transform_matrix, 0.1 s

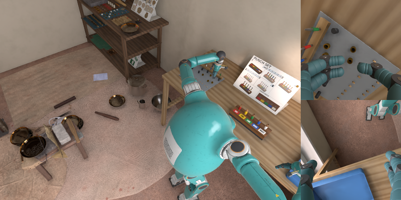R 277 -403 239, 0 0 -100, 0 100 0, 126, tips 0 -75 146, 12 74 147, -12 74 147. L 435 551 98, 6 9 -99, -62 -77 -11, 21, tips 0 19 130, 12 -18 131, -12 -19 131. Base. Camera -531 -545 1306, 22 63 -75, 95 -32 0
right matrix: -1.000 0.002 -0.001 0.277 0.002 1.000 0.003 -0.403 0.001 0.003 -1.000 0.239; gripper: 0.126; thumb: 0.000 -0.075 0.146; index: 0.012 0.074 0.147; middle: -0.012 0.074 0.147
left matrix: 0.778 -0.625 0.065 0.435 -0.628 -0.773 0.089 0.551 -0.006 -0.110 -0.994 0.098; gripper: 0.021; thumb: 0.000 0.019 0.130; index: 0.012 -0.018 0.131; middle: -0.012 -0.019 0.131
base: 0.000 0.000 0.000

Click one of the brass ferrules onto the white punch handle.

right matrix: -1.000 0.002 -0.001 0.277 0.002 1.000 0.002 -0.403 0.001 0.002 -1.000 0.238
left matrix: 0.778 -0.625 0.065 0.435 -0.628 -0.773 0.089 0.551 -0.005 -0.110 -0.994 0.070
